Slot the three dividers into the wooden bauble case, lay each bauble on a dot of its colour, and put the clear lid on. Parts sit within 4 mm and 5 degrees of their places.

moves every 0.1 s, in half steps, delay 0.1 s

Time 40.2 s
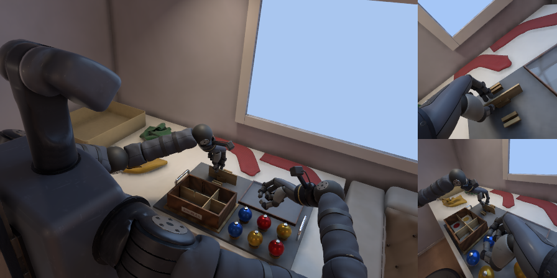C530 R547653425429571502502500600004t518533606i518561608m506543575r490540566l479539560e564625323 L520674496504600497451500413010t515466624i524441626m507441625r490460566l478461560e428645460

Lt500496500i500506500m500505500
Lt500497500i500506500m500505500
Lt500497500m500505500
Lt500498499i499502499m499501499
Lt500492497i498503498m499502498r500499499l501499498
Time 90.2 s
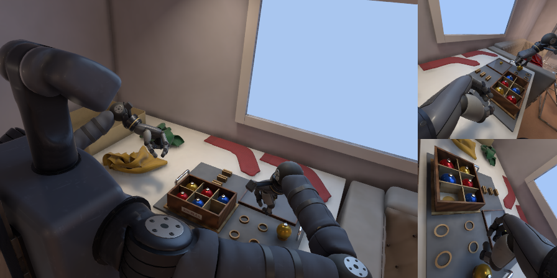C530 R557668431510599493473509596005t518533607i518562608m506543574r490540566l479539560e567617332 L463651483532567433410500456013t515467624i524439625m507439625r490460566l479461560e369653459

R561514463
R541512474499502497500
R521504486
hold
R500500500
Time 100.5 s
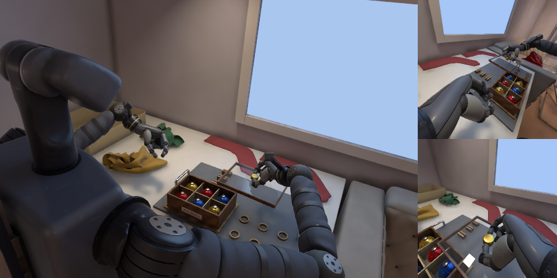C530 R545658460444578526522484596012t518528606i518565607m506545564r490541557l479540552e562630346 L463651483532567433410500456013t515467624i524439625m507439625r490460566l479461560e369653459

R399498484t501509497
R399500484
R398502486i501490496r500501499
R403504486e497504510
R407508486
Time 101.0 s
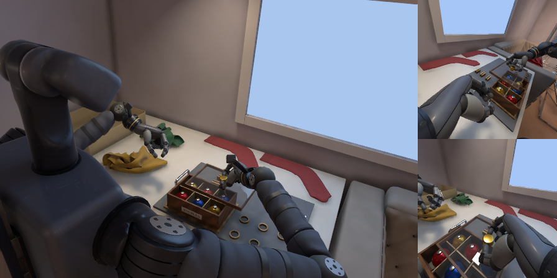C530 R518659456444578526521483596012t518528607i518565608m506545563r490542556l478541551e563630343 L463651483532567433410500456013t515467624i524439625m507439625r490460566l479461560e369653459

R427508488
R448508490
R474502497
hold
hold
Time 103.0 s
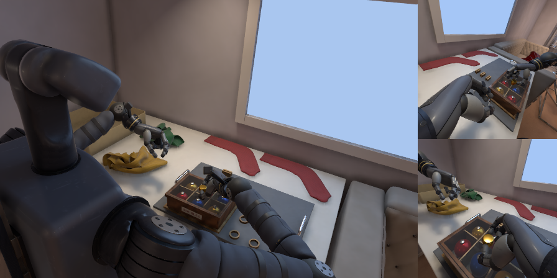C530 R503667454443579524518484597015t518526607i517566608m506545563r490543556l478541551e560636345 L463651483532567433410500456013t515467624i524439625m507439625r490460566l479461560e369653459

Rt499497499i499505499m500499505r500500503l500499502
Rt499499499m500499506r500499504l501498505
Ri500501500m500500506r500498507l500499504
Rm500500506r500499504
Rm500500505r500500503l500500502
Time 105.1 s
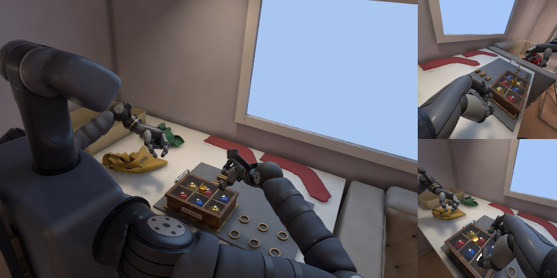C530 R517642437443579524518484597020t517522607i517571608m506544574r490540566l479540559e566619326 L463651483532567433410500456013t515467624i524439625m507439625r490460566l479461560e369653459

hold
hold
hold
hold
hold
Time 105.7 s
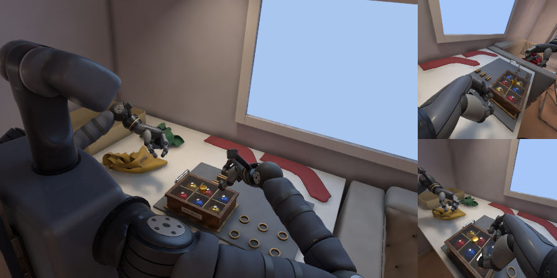C530 R517642437443579524518484597020t517522607i517571608m506544574r490540566l479540559e566620327 L463651483532567433410500456013t515467624i524439625m507439625r490460566l479461560e369653459

hold
hold
hold
R500500500
done
